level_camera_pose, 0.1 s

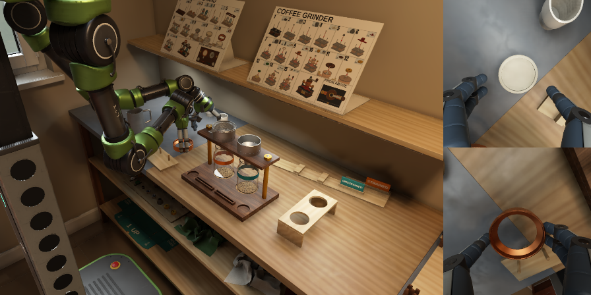R -162 749 1265, 0 100 0, 18 0 -98, 82, tips 0 -50 145, 12 49 146, -12 48 146. L -63 750 1425, 12 99 11, 99 -11 -11, 98, tips 0 58 146, 12 -57 147, -12 -57 147. Base. Camera 1623, 0 52 85, 100 0 0
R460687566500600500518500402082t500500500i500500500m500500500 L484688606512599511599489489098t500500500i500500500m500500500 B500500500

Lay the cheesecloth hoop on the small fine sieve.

R460687566500600500518500402067t500507500i500495500m500495500 L484689608512599512599489491099
